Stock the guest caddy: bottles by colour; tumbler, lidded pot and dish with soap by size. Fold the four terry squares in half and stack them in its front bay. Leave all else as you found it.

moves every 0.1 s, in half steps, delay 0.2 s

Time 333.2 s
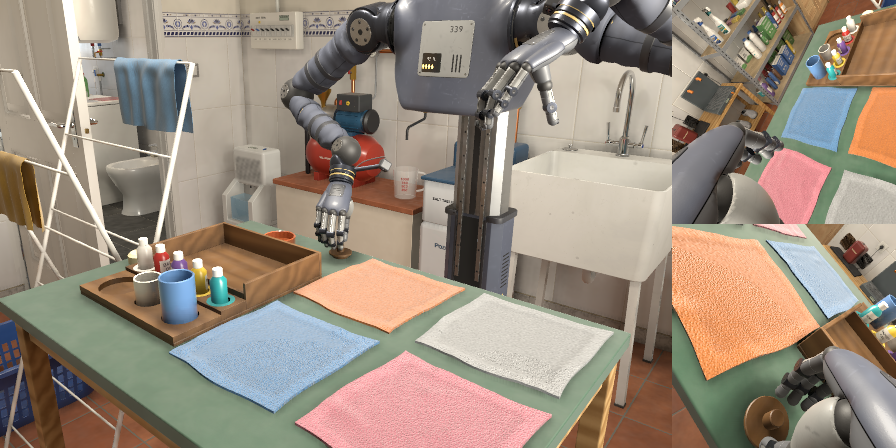C518 R502614571500600500473500404040t515519625i521574626m504575625r487575621l472577609e472538661 L570529472500600500598500518096t515512623i521394624m504394625r487393622l472396602e667510484

hold
hold
R500500500
Rt500505500i500495500m500496500r500496500l500496500
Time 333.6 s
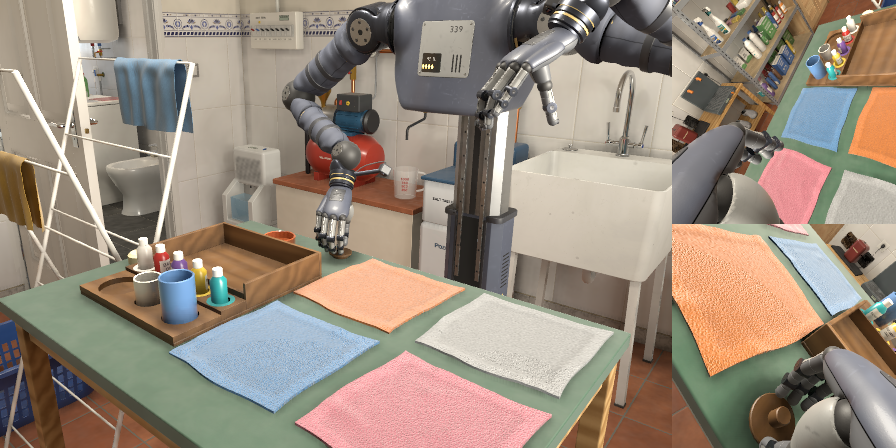C518 R502617571500600500473500404040t515519625i521574626m504575625r487575621l472577609e473539661 L570529472500600500598500518096t515512623i521394624m504394625r487393622l472396602e667510484

Rt500513500i500488500m500489500r500488500l500489500
Ri500487500m500488500l500488500
Rt500512500i500488500m500488500r500488500l500488500
Rt500504500i500494500m500495500r500495500l500494500
Rm500495500r500495500l500496500
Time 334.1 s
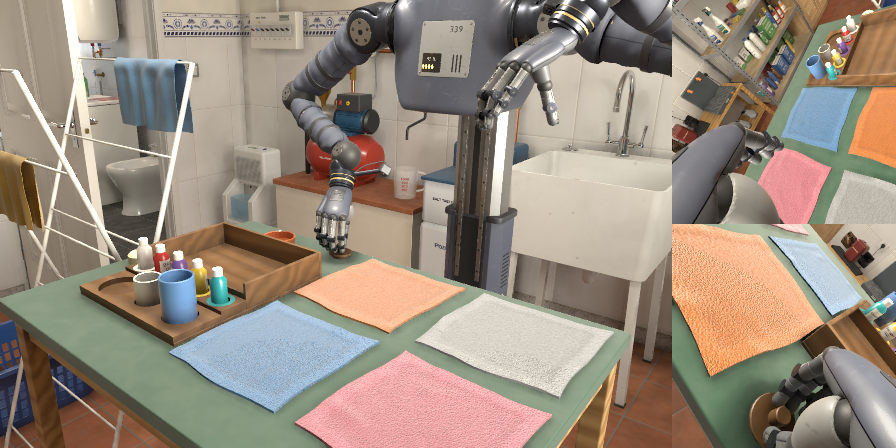C518 R502617571500600500473500404018t515531625i521563626m504564625r487564621l472566609e473539661 L570529472500600500598500518096t515512623i521394624m504394625r487393622l472396602e667510484

Rt500504498i500497498m500501499r500495500l500495500
Rt501509497i500495498m500500499
Rt501512496i500495498
Ri500494498m500498499
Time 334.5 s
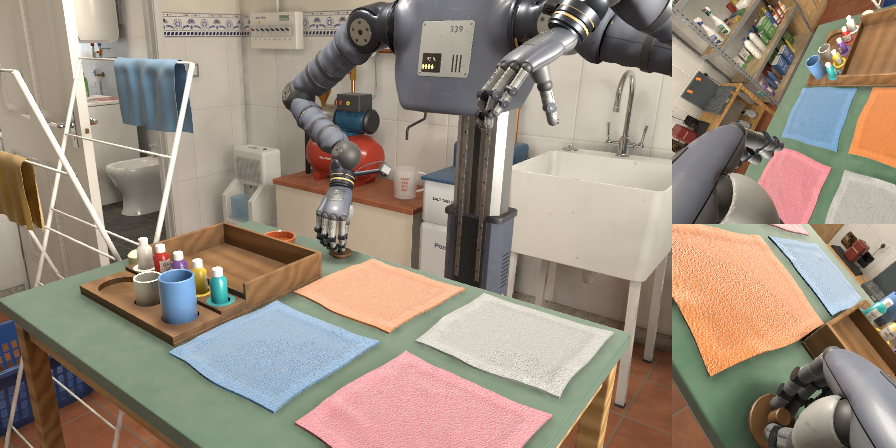C518 R502617571500600500473500404012t515533625i521560625m504560625r487557622l472559610e473539661 L570529472500600500598500518096t515512623i521394624m504394625r487393622l472396602e667510484

Ri499492498m500497499r500499500
hold
Rm501496499
Rt502510497
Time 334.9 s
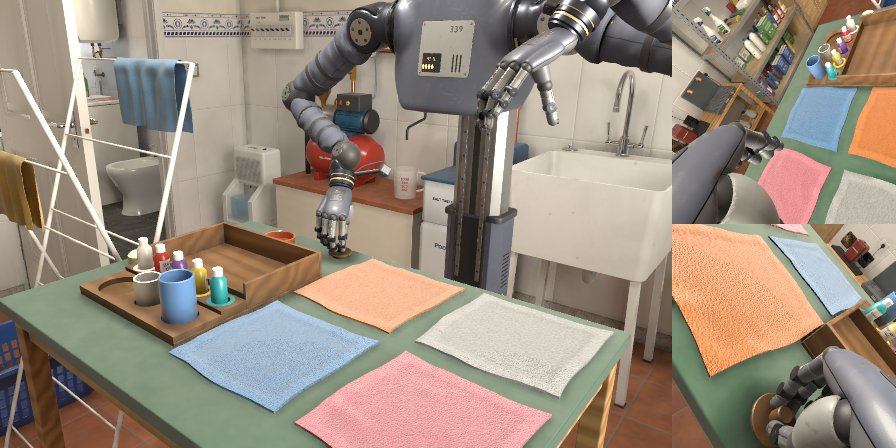C518 R502617571500600500473500404010t515535624i521560626m504561625r487555622l472557609e473539661 L570529472500600500598500518096t515512623i521394624m504394625r487393622l472396602e667510484

R500494500
R500488500
R495476497
R490466492
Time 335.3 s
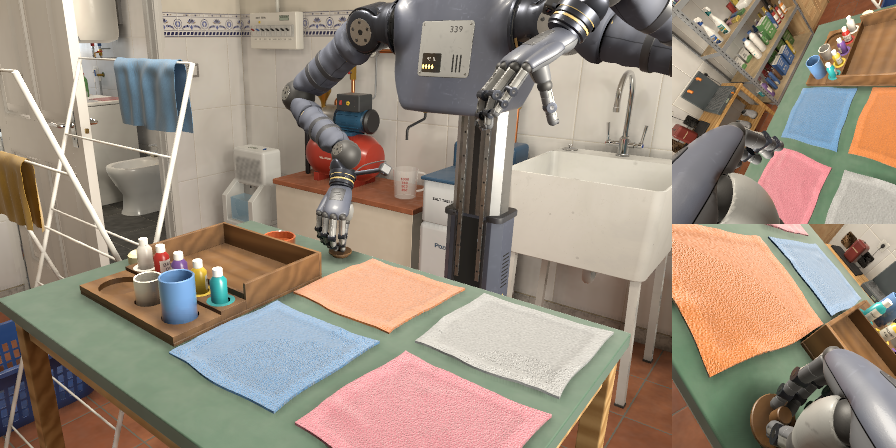C518 R502616571500600500473500404010t515535624i521559626m504561625r487555622l472557609e473539661 L570529472500600500598500518096t515512623i521394624m504394625r487393622l472396602e667510484

R479462483
R466460474
R459460469
R454460466e467480478
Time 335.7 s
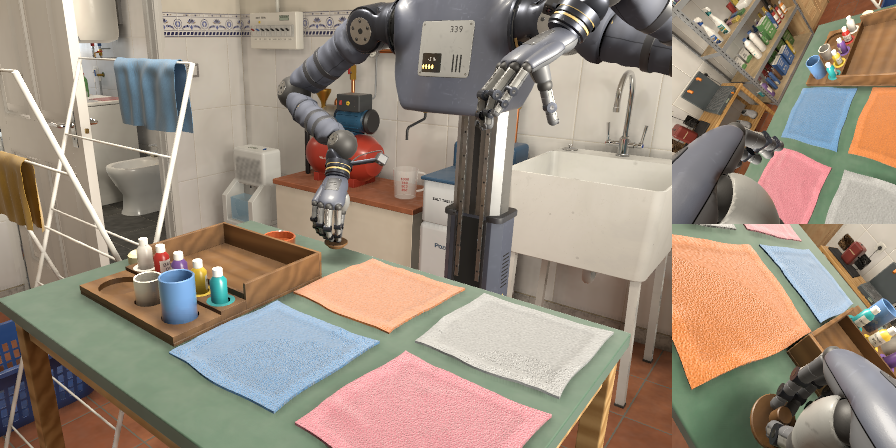C518 R499609568500600500473500404010t515535624i521559626m504561625r487555621l472557609e470536661 L570529472500600500598500518096t515512623i521394624m504394625r487393622l472396602e667510484

R449462462500502500500e469482475
R444466459500506500500
R434474453500510500500
R427480449500514500500
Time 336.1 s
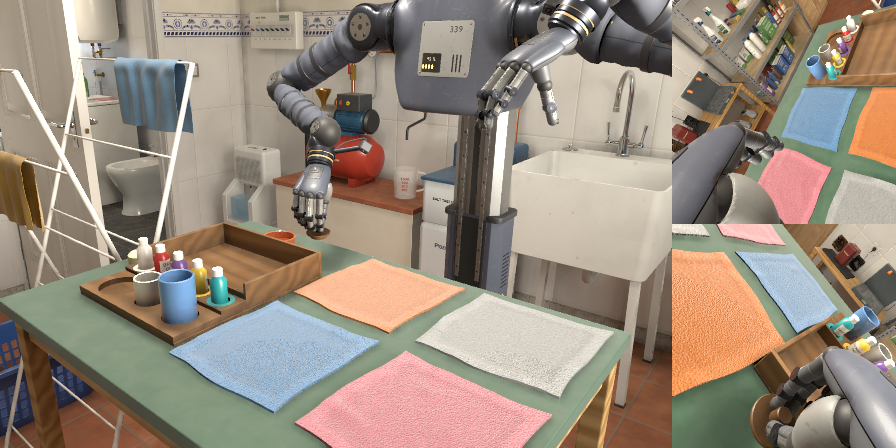C518 R488600560500600500472500404010t515535624i521559626m504561625r487555621l472557609e463532656 L569529472500600500598500518096t515512623i521394624m504394625r487393622l472396602e667510484

R424482445500516500500
R423482443500516500500
R421482444499516502500
R422482446499518502500
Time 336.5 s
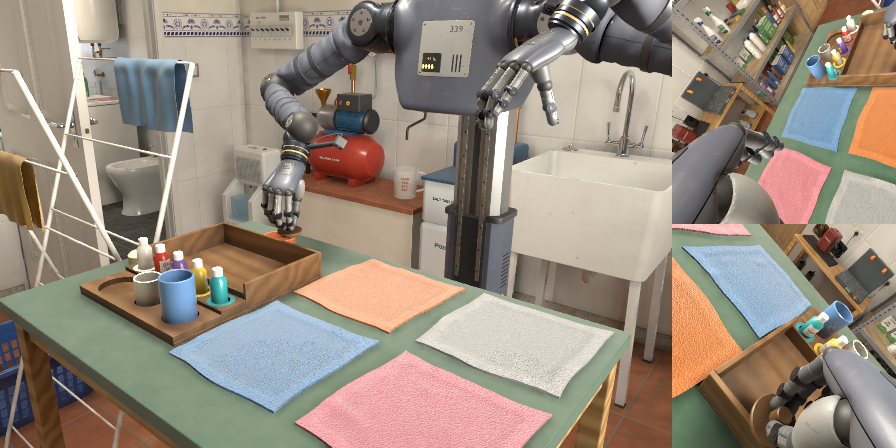C518 R472596548501600500462501408010t515535624i521559626m504561625r487555622l472557609e459533649 L570529472500600500598500518096t515512623i521394624m504394625r487393622l472396602e667510484

R422482446500518500500
R422484446500516500500e484510446
R422484446500516500500e485508444
R424486445500518500500e491512442
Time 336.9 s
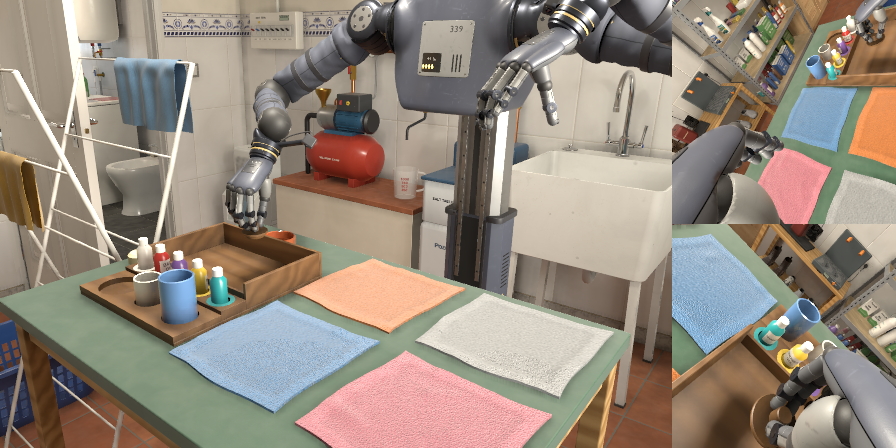C518 R455592536501600500450500413010t515535624i521559626m504561625r487555622l472557609e457537639 L570529472500600500598500518096t515512623i521394624m504394625r487393622l472396602e667510484

R426490445499516502500e493512440
R428494446499514502500
R430496446500514500500
R430498446500514500500
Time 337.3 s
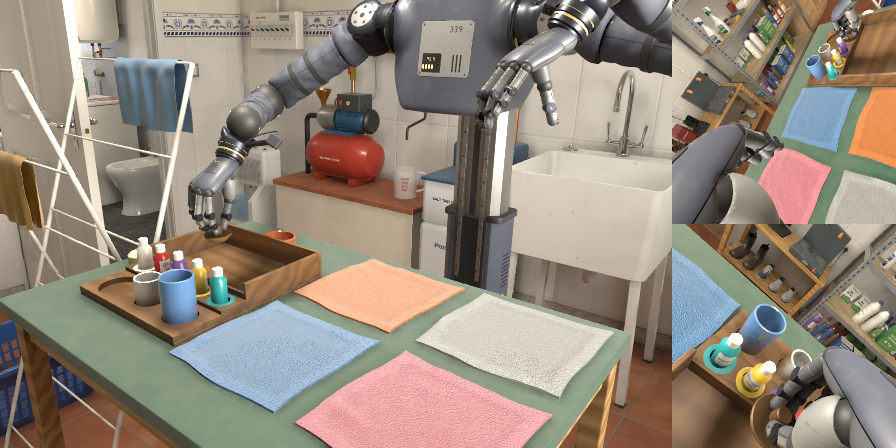C518 R438589524500600500440500420010t515535624i521559626m504561625r487555622l472557609e454539626 L569529472500600500598500518096t515512623i521394624m504394625r487393622l472396602e667510484

R431500448499514502500
R431502450499512502500i500492497
R437506455501510502500
R446512458501508502500
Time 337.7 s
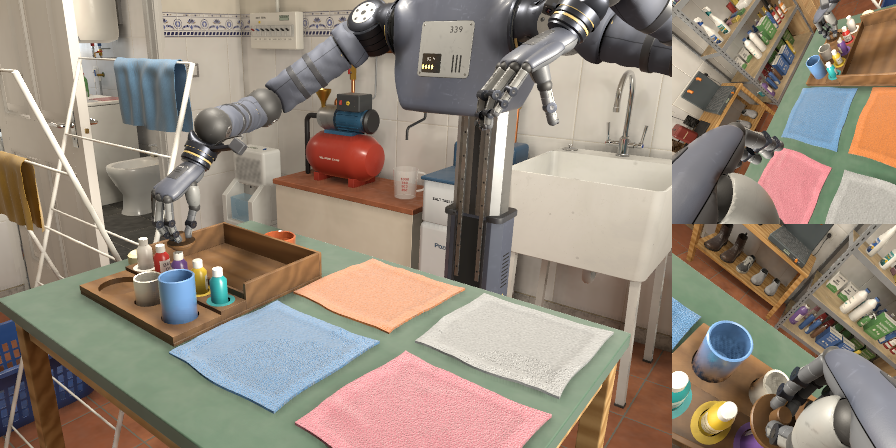C518 R422589512501600500432501427010t515535624i521559626m504561625r487555622l472557609e454541611 L569529472500600500598500518096t515512623i521394624m504394625r487393622l472396602e667510484

R458520467
R469524477
R482528488
R492526494
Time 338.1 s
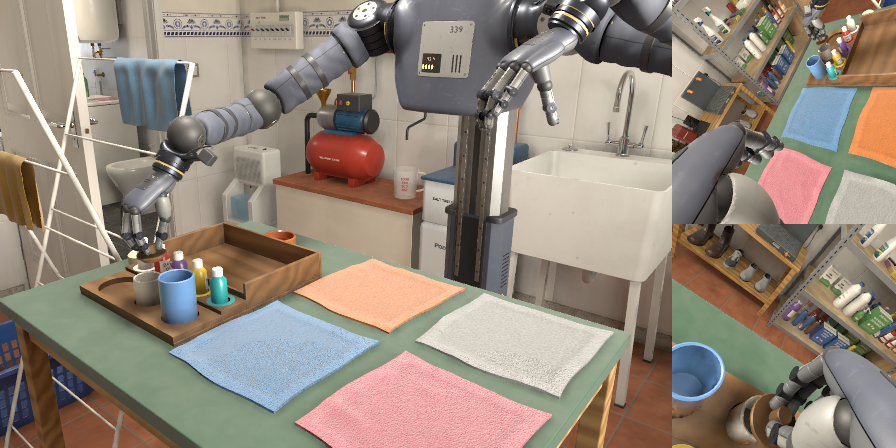C518 R411593503501600501429501430010t515535624i522559625m504561625r487555622l472557609e455540597 L570529472500600500598500518096t515512623i521394624m504394625r487393622l472396602e667510484

R498522499
R500514500
R501506502
hold
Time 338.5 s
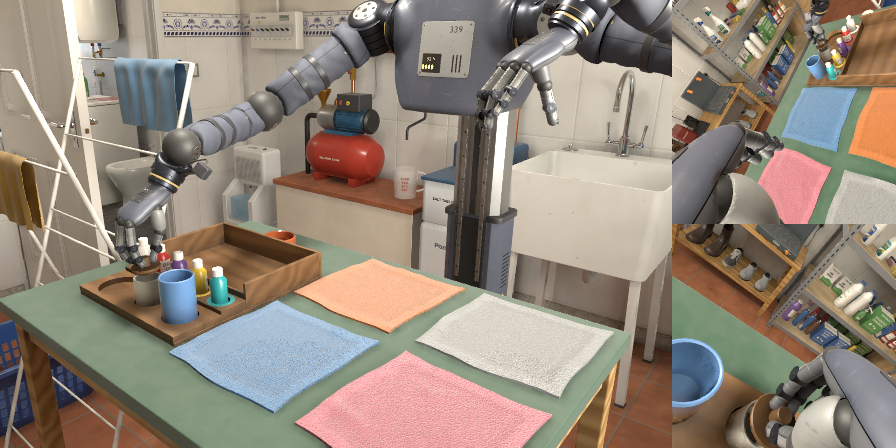C518 R409598502500600500429500430010t515535624i522559625m504561625r487555622l472557609e456541593 L569529472500600500598500518096t515512623i521394624m504394625r487393622l472396602e667510484

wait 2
R500502500
R500504500
R500508500
R500512500
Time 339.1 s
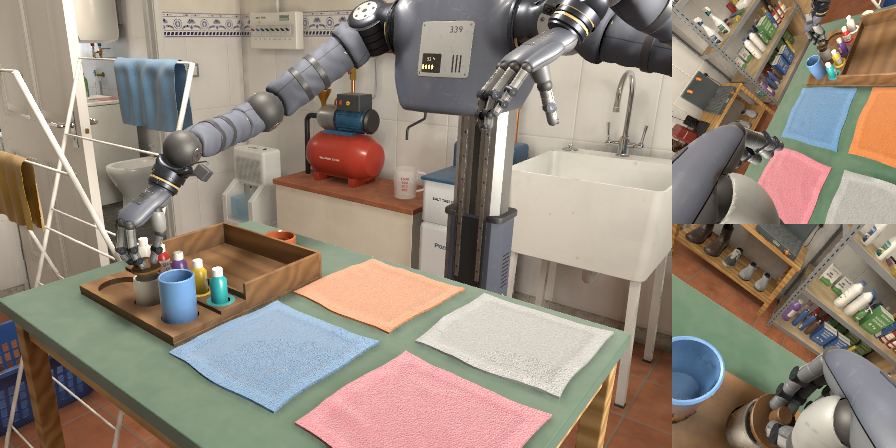C518 R409598502500600500429500430010t515535624i522559625m504561625r487555622l472557609e457541593 L570529472500600500598500518096t515512623i521394624m504394625r487393622l472396602e667510484

R500512500
R499510498
R500508500
R500506500
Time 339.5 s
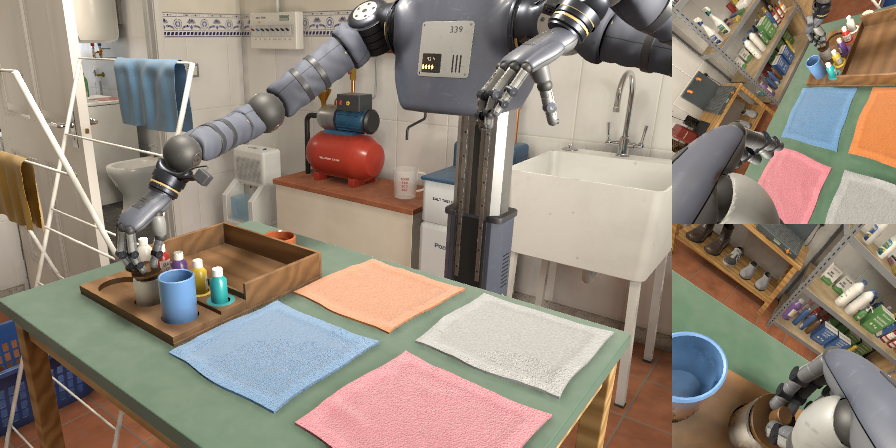C518 R409601502500600500429500430010t515535624i522559625m504561625r487555622l472557609e457542593 L570529472500600500598500518096t515512623i521394624m504394625r487393622l472396602e667510484

R500504500
Rt502510497m500496498
hold
hold
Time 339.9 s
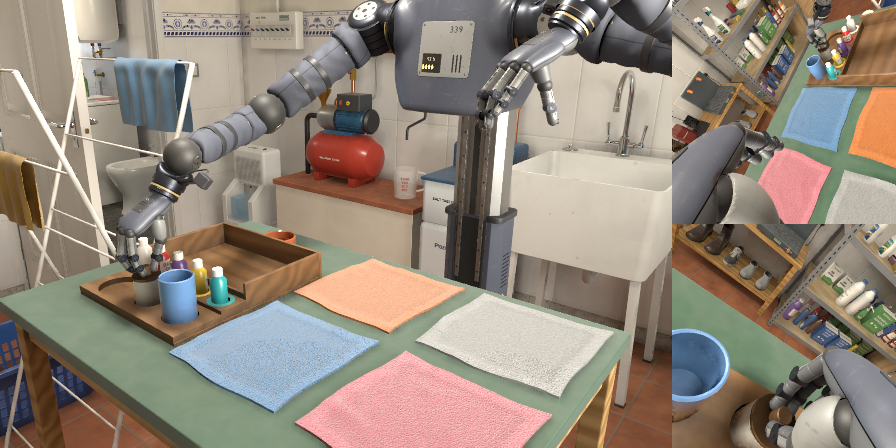C518 R409602502500600500429500430010t515535624i522558625m504561625r487555622l472557609e458542592 L570529472500600500598500518096t515512623i521394624m504394625r487393622l472396602e667510484

Rt501505499i499496499m500498500
Rt499500500i500500501m500500501
Rt500499500i500502500m500502500r500502500l500502500
Rt500498500i500503500m500503500r500503500l500503500
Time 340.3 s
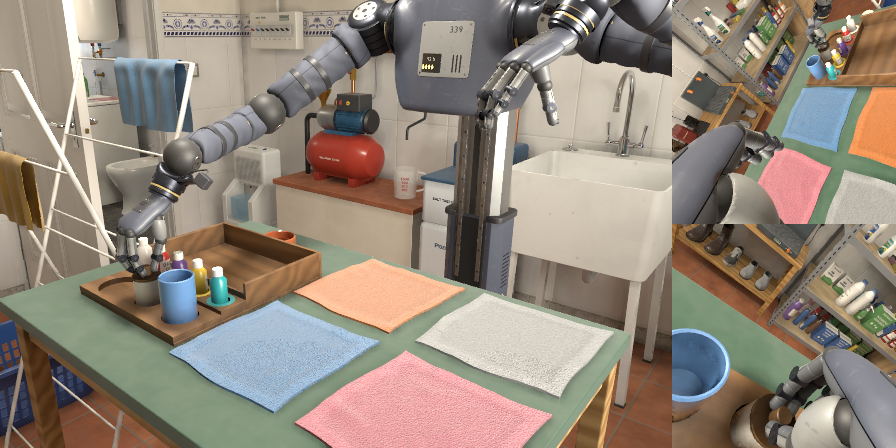C518 R409602502500600500429500430010t516534624i522559625m504560625r487555622l472557609e458542592 L570529472500600500598500518096t515512623i521394624m504394625r487393622l472396602e667510484

Rt500497499i500504499m500504499r500505500l500505500
Rt500492500i500509500m500508500r500512500l500507500
Rt500492500i500509500r500512500l500512500
Rr500510500l500511500
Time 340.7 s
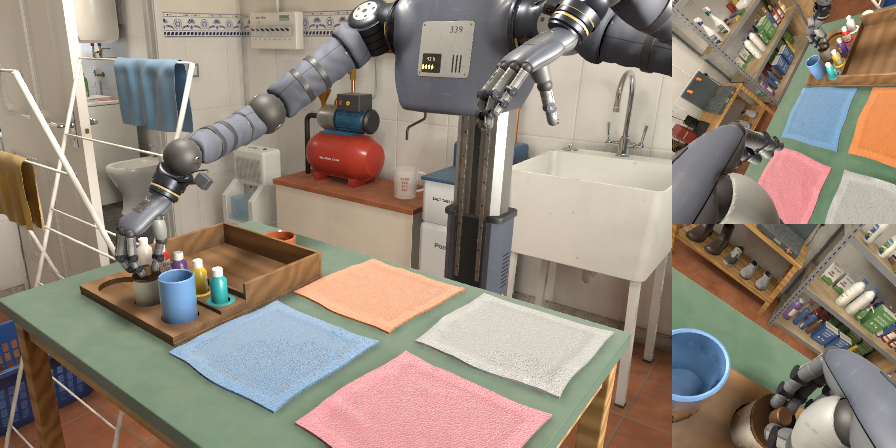C518 R409602502500600500429500430016t516532624i522562626m504563625r487558621l472560609e458542592 L570529472500600500598500518096t515512623i521394624m504394625r487393622l472396602e667510484

hold
Ri499500500
Ri499500500
hold
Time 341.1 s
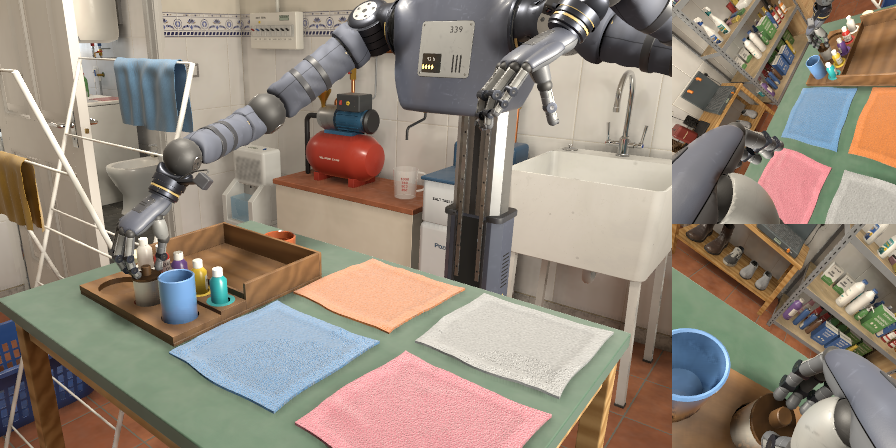C518 R409602502500600500429500430031t516524624i522570626m504570625r487570621l472571610e458542592 L570529472500600500598500518096t515512623i521394624m504394625r487393622l472396602e667510484

Rt500499500
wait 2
R500492500t500492500i500508500m500509500r500508500l501508500
R500482500t500483500i500517500m500517500r501514500l501517500
R501466502t500476500i500524499m500522500r500522500l500518498
R503458505t500474500i500523500m500526500r500523501l500517495e486484516
R509460518500502500500t500481499i500518499m500519500r500518500l500511495
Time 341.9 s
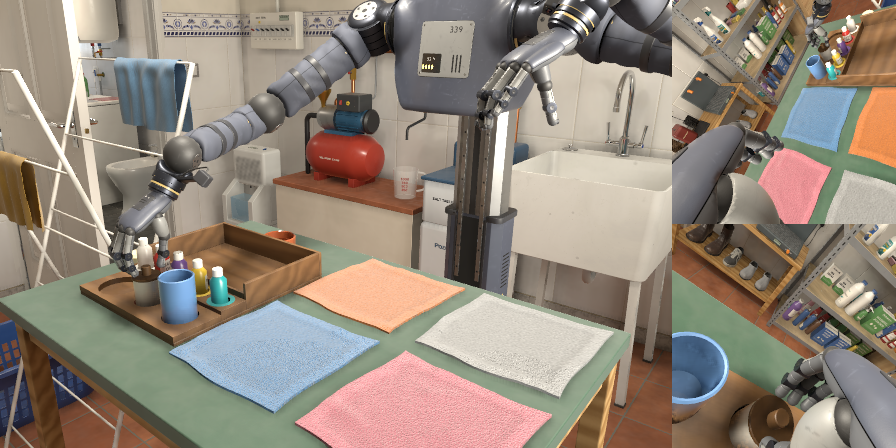C518 R409600501500600500429500430046t515516624i521578626m504578625r487578622l472582610e457541592 L570529472500600500598500518096t515512623i521394624m504394625r487393622l472396602e667510484

R519472534r500511499
R533486555500504500500r500506499
R541496572500506500500l499506497
R545502579499508498500l499506497
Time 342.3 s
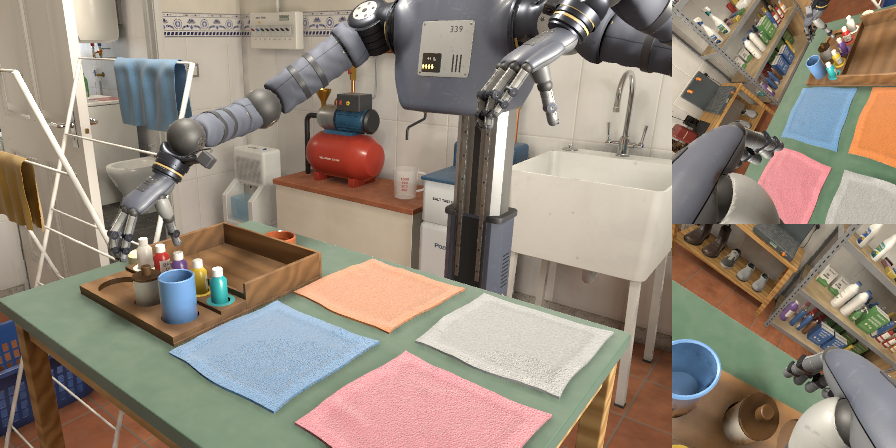C518 R412592505500600500428500431096t515490624i521603625m504604625r487602622l473596607e455540599 L570529472500600500598500518096t515512623i521394624m504394625r487393622l472396602e667510484

R548502581499508498500l499506497
R547502579500506500500
R547502579502506499500e502484580
R547504579501508498500e504478578
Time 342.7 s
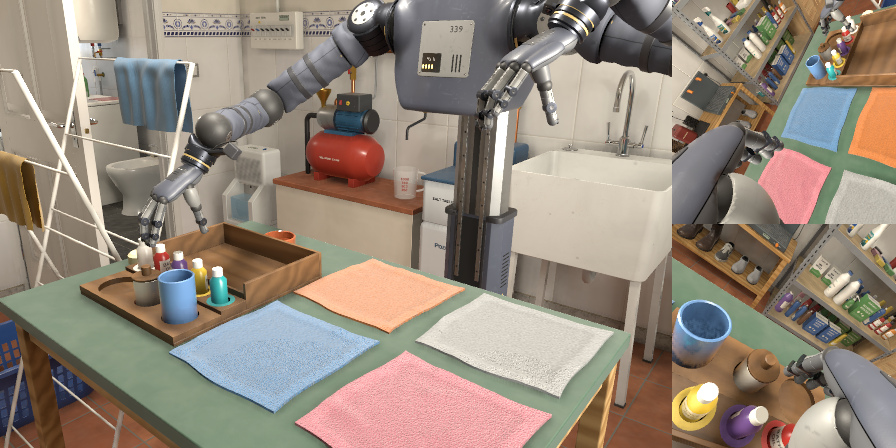C518 R421592522500600499424499435096t515490624i521604625m504604625r487605622l472600605e455541618 L569529472500600500598500518096t515512623i521394624m504394625r487393622l472396602e667510484

R547504579501508498500
R547506579500508500500
R549510576500510500500
R549512576501510498500
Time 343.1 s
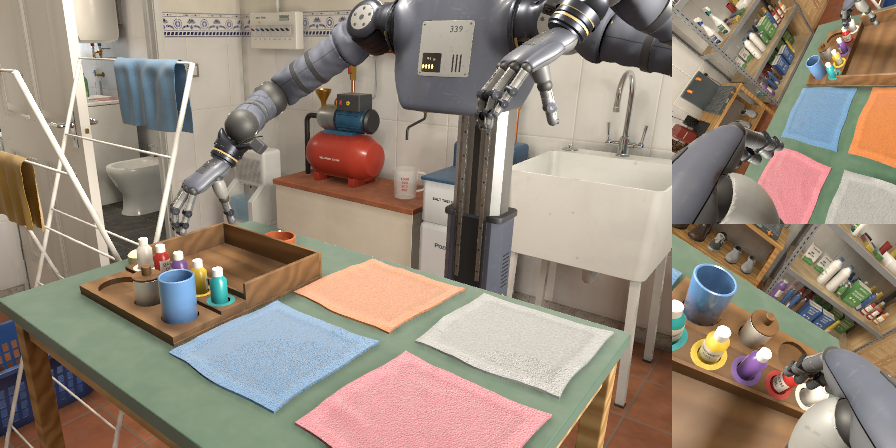C518 R432592540500600500421500439096t515490624i521604625m504604625r487605622l472602603e456537636 L570529472500600500598500518096t515512623i521394624m504394625r487393622l472396602e667510484

R549510576501510498500
R549512576502510499500
R549512576500510500500
R548512574500510500500e503448543
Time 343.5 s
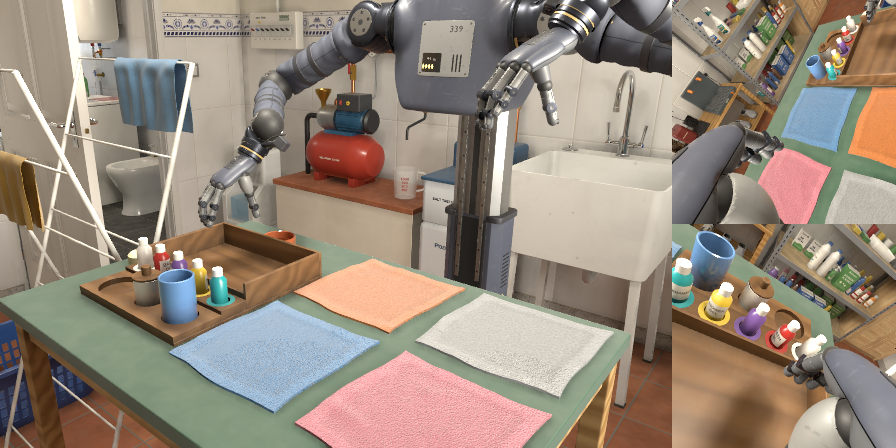C518 R443594557500600500416500445096t515490624i521604625m504604625r487605622l472602603e459531651 L570529472500600500598500518096t515512623i521394624m504394625r487393622l472396602e667510484

R548512572502508499500
R544516567501506498500
R540522560499506498500
R534528551
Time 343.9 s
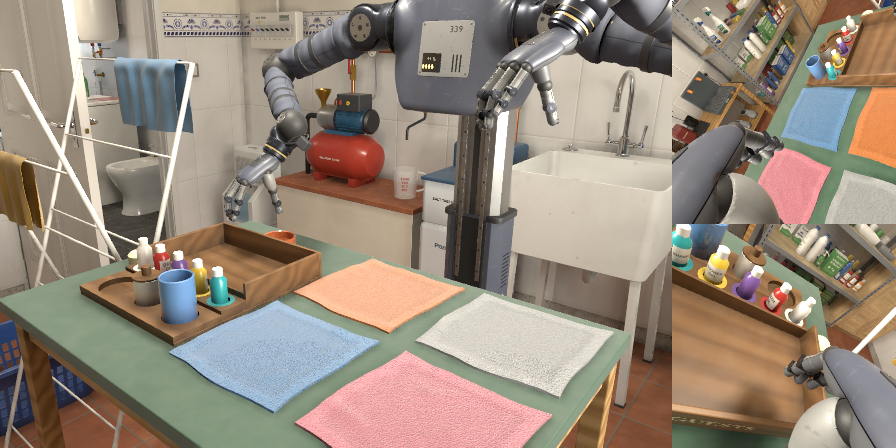C518 R453597574499600500413499451096t515490624i521604625m504604625r487605622l472602603e460520660 L570529472500600500598500518096t515512623i521394624m504394625r487393622l472396602e667510484

R528532542
R521536532502500499500
R514538523
R509538512
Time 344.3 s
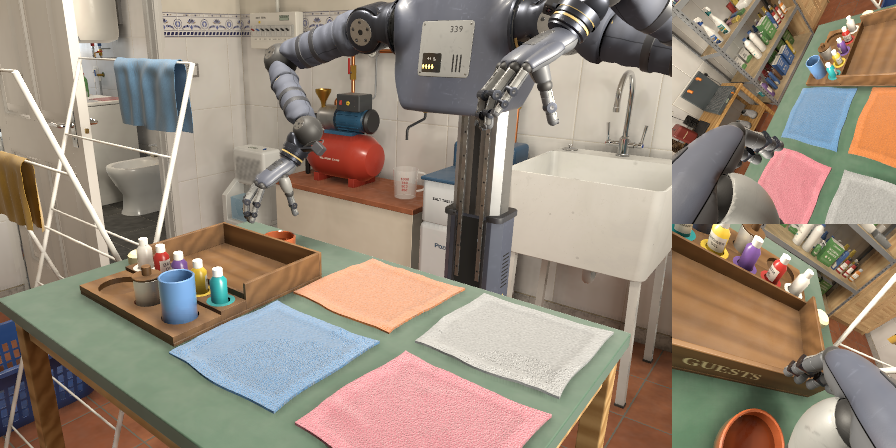C518 R461603585500600499411500454096t515490624i521604625m504604625r487605622l472602603e461515664 L570529472500600500598500518096t515512623i521394624m504394625r487393622l472396602e667510484

R503538503
R500538500
R500536500
R500526500
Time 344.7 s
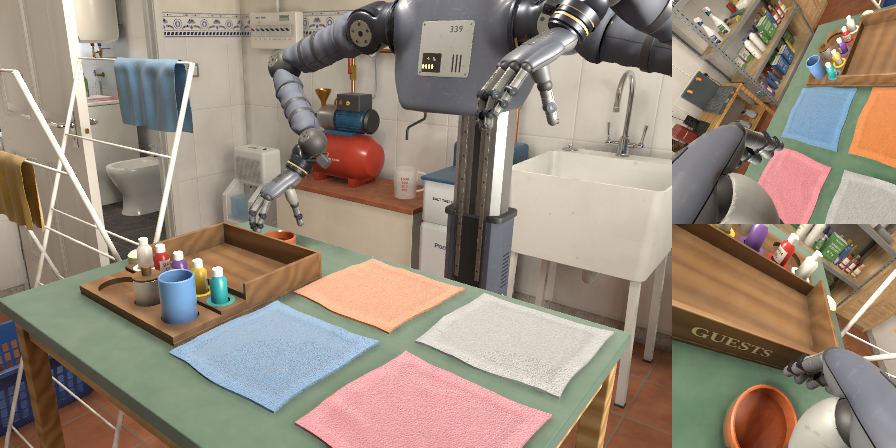C518 R463611588500600500411500454096t515490624i521604625m504604625r487605622l472602603e464520665 L570529472500600500598500518096t515512623i521394624m504394625r487393622l472396602e667510484

R500516500
R500508500
hold
hold
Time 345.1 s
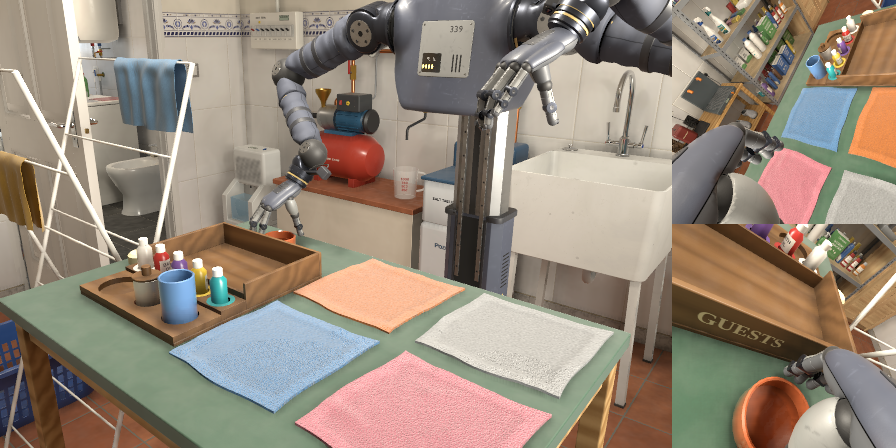C518 R463617588500600500411500454096t515490624i521604625m504604625r487605622l472602603e466525665 L570529472500600500598500518096t515512623i521394624m504394625r487393622l472396602e667510484

Rt500507501i500494501m500496500r500496500l500497502
Rt500513501i500487501m500488500r500488500l500491504
Rm500488500r500488500
Rt500504500i500497500m500495500r500495500
Ri500502500r500495500l500497501
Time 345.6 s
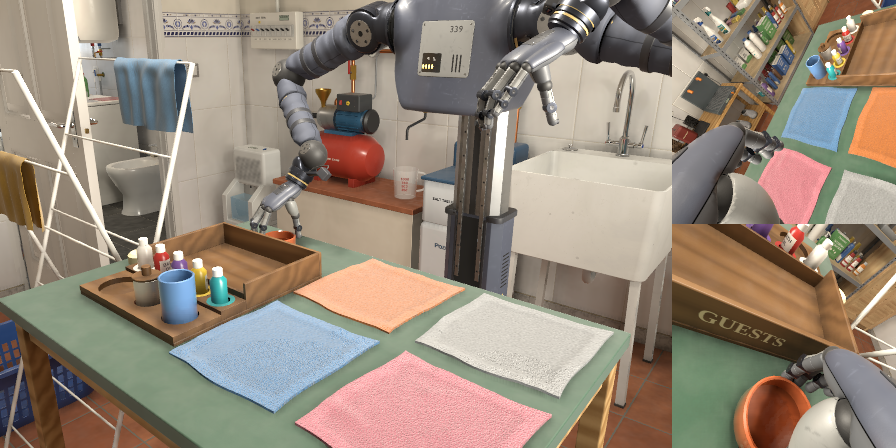C518 R463618588500600500411500454082t515499625i521594626m504597625r487597622l472596606e466525665 L570529472500600500598500518096t515512623i521394624m504394625r487393622l472396602e667510484

Rt500508501i500497500m500499500
Rt500517501i500492501m500496500
Rt500521500i500489501m500494500
hold
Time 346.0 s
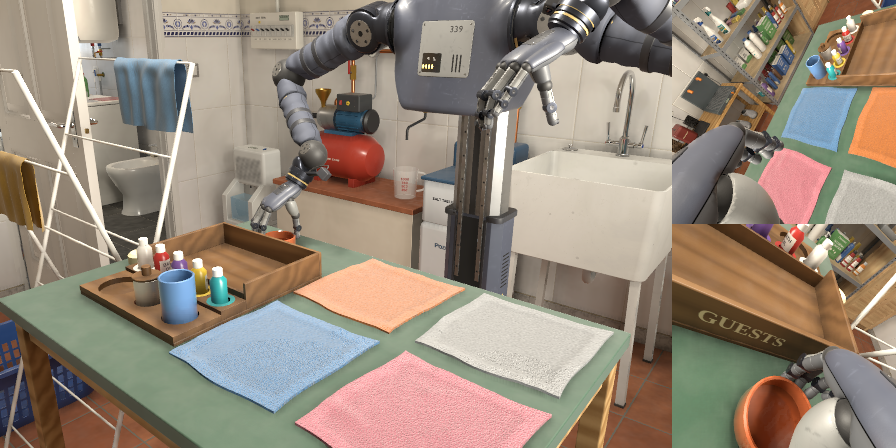C518 R463618588500600500411500454079t515501625i521594626m504595625r487591622l472592608e466525665 L570529472500600500598500518096t515512623i521394624m504394625r487393622l472396602e667510484

Rt501519500i499488501m500492500r500499500l500499501
hold
hold
R500492500
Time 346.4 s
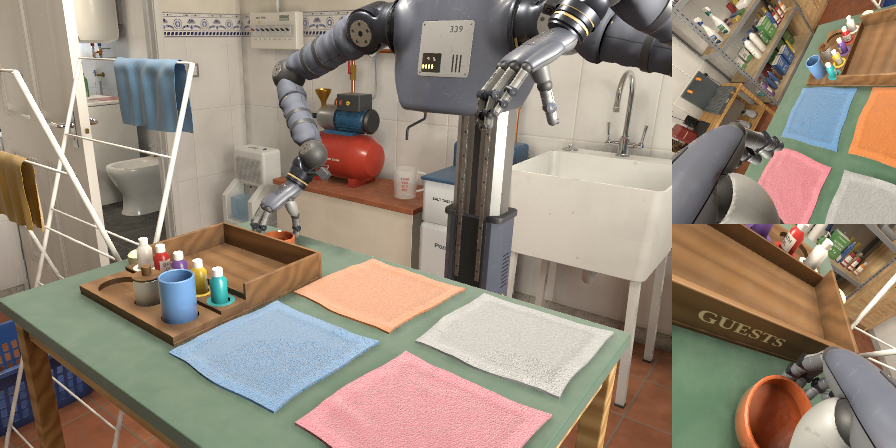C518 R463618588500600500411500454077t515503625i521594626m504594625r487590622l472592608e466525665 L570529472500600500598500518096t515512623i521394624m504394625r487393622l472396602e667510484

R500484500
R500472500
R500462500
R497456497
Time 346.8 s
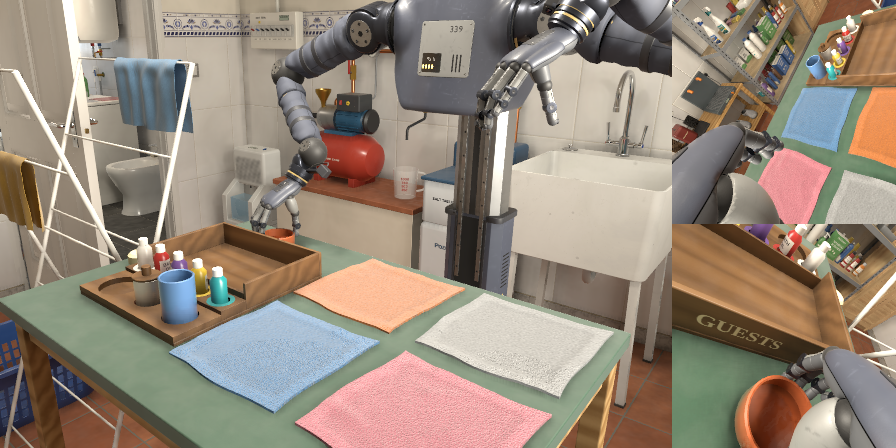C518 R463615588500600500411500454077t515503625i521594626m503594625r487590622l472591609e466524665 L569529472500600500598500518096t515512623i521394624m504394625r487393622l472396602e667510484

R492452492
R481450482
R473452474
R462456464500502500500
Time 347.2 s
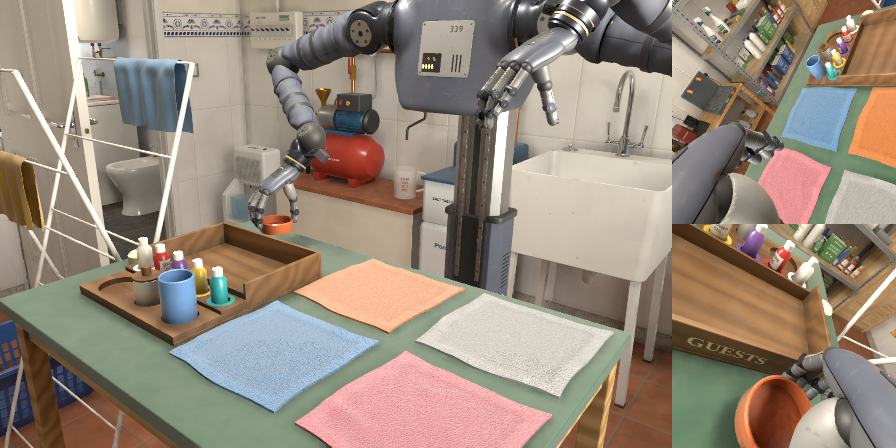C518 R462605587500600500411500454077t515503625i521594626m503594625r487590622l472591609e462517665 L570529472500600500598500518096t515512623i521394624m504394625r487393622l472396602e667510484

R454464456500506500500
R445472448500508500500
R438480444500510500500
R435484440498512501500e495550464
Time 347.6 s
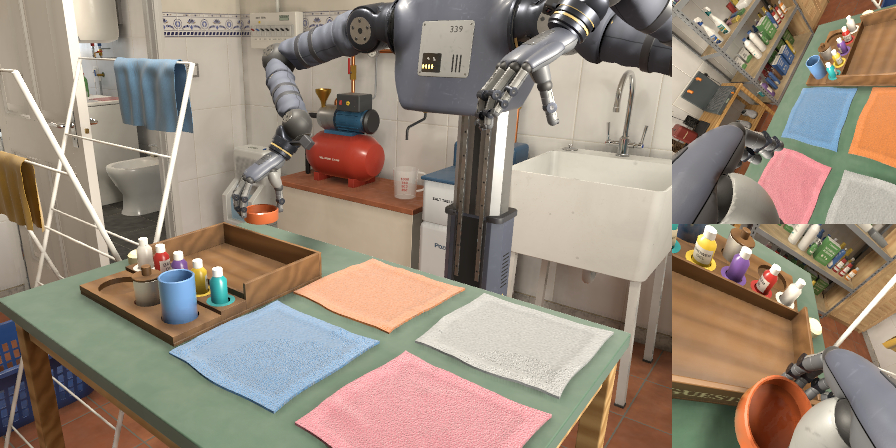C518 R453597578500600500410500457077t515503625i521594626m503594625r487590622l472591609e460515663 L570529472500600500598500518096t515512623i521394624m504394625r487393622l472396602e667510484

R433484441499512502500e492552454
R433484441501512502500e493552448
R435484440500512500500
R435484440500512500500
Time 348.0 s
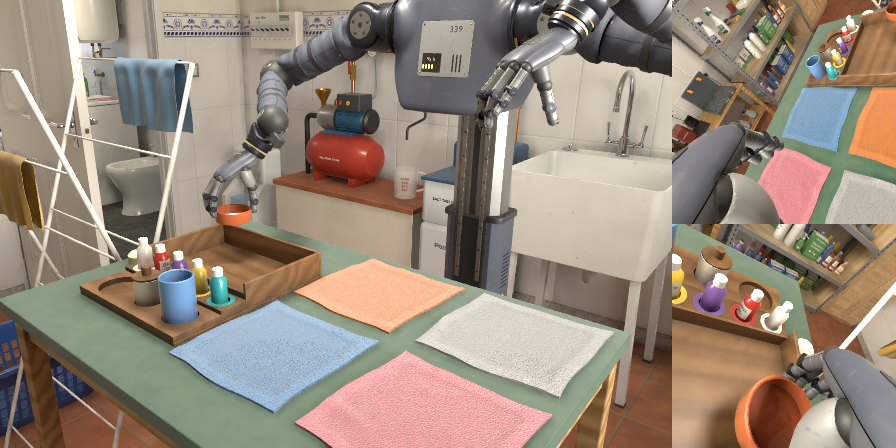C518 R438593565500600500406500465077t515503625i521594626m503594625r487590622l472591609e459525655 L569529472500600500598500518096t515512623i521394624m504394625r487393622l472396602e667510484

R435486440500512500500
R435488440499514502500
R435490440499514502500
R437494440501514502500
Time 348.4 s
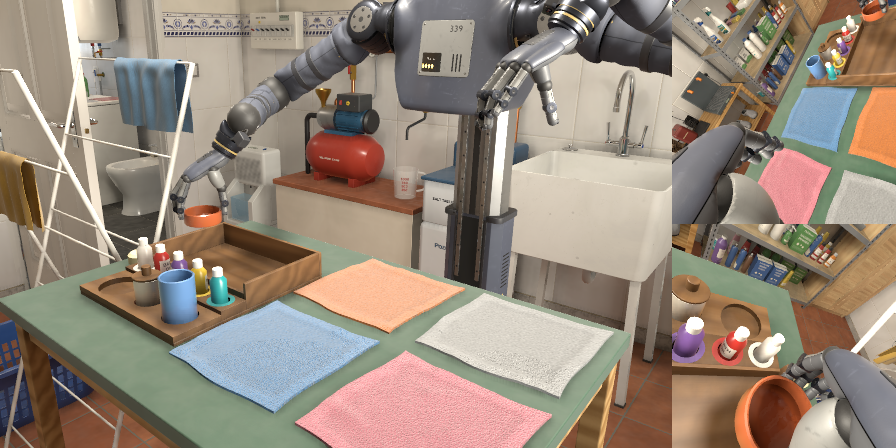C518 R424590552501600500404501474077t515503625i521594626m503594625r487590622l472591609e457536641 L569529472500600500598500518096t515512623i521394624m504394625r487393622l472396602e667510484

R439496439501514502500
R439498439500514500500e490508416
R437498442498514501500e490498416
R437498442499514502500e496496412
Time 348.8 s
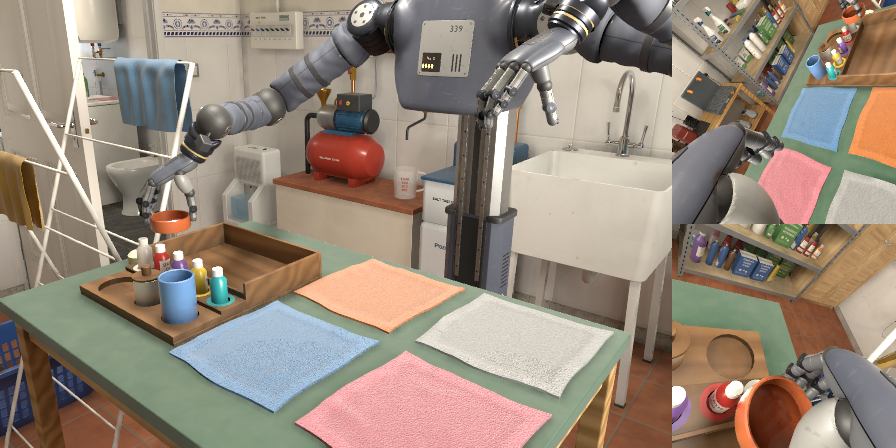C518 R411589540500600500401500483076t515503625i521594626m503594625r487590622l472591609e456542623 L569529472500600500598500518096t515512623i521394624m504394625r487393622l472396602e667510484

R442500443499514502500e497490410
R448508450501510502500
R454516456501508502500
R465528468
